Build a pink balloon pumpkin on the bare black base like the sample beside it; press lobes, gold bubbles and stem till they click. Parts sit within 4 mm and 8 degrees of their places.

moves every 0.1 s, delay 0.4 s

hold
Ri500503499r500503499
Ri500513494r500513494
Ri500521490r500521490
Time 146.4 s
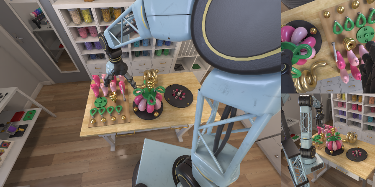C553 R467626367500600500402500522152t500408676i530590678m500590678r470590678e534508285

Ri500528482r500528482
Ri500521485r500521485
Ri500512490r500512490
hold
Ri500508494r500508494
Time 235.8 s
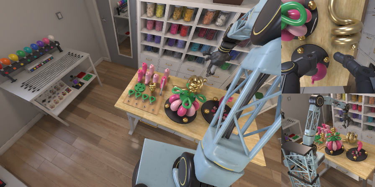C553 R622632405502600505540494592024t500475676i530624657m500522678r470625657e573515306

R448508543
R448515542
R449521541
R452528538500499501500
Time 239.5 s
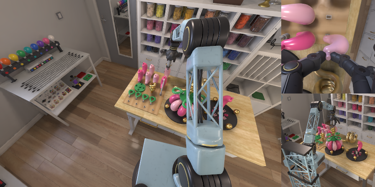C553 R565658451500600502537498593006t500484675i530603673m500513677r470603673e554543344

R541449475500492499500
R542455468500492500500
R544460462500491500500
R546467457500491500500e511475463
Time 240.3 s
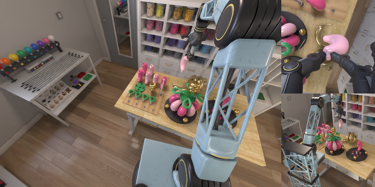C553 R595618435500600504517496599005t500484675i530599675m500513677r470599675e567524323

R550500451500490500500
R550509452500489500500
R549517453500489500500
R546528456500489499500
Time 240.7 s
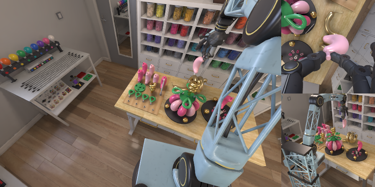C553 R615609416500600505503495600005t500484675i530599675m500513677r470599675e572515307

R542537459501490499500
R537545463501490500500
R534551466500491500500
R531555469500492500500
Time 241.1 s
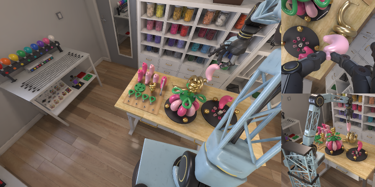C553 R638613393499600506486493599005t500484675i530599675m500513677r470599675e579511295

R527556471500493499500
R522551473500495499500
R518544477501496499500
R512531483
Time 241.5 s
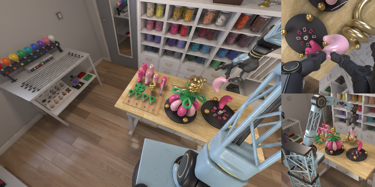C553 R654632378498600507472492596005t500484675i530599675m500513677r470599675e588513296

R506519488500499500500
R502508494
hold
hold
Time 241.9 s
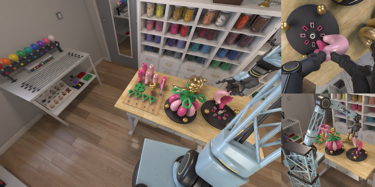C553 R662651369498600508465492593005t500484675i530599675m500513677r470599675e595516298

hold
hold
hold
R501502500500499500500
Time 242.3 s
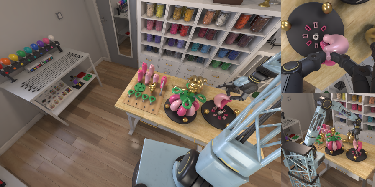C553 R664656366497600508465492593005t500484675i530599675m500513677r470599675e597518298

R501504499500498500500
R501506499
R501506500
R500506500
R500506500
R500506500
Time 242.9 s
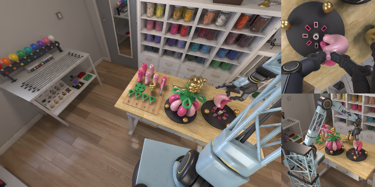C553 R664657365497600507463492593005t500484675i530599675m500513677r470599675e598518298

R500505500
R500505500
R500505500
hold
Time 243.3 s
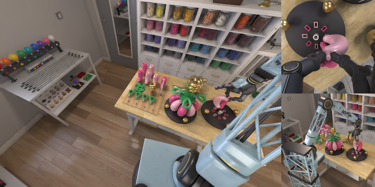C553 R664660366497600507463492593005t500484675i530599675m500513677r470599675e599519299

R500501500
hold
hold
R500502500
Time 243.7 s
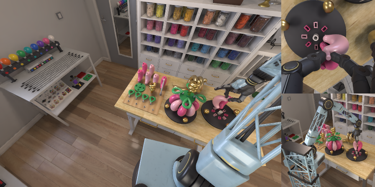C553 R664662366497600507463492593006t500484675i530599675m500513677r470599675e600520300

R500505500
R500507500
R500507499
R500510499
R500512499
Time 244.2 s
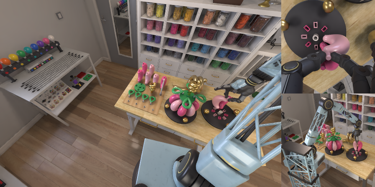C553 R664663366497600508463492593006t500484675i530599675m500513677r470599675e600520301

R499514499
R499516499
hold
hold
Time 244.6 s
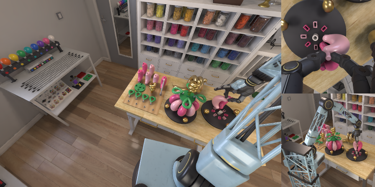C553 R665663366497600508463491592006t500484675i530599675m500513677r470599675e601520301

hold
R499511500t500509497m500485495
R499507500t500499500m500499500
R500503500m500500501
R500500500t500499500m500501500
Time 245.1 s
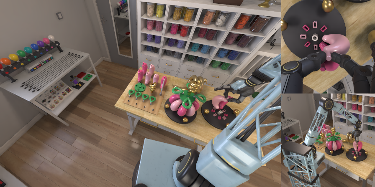C553 R665664366497600509463491592006t500485675i530599675m500514676r470599675e601520301

Rt500499500
R499500500500500500500t500499500m500500499
Rt500495500i500502499m500504500r500502499
Rt500492500i500513492m500506500r500513492
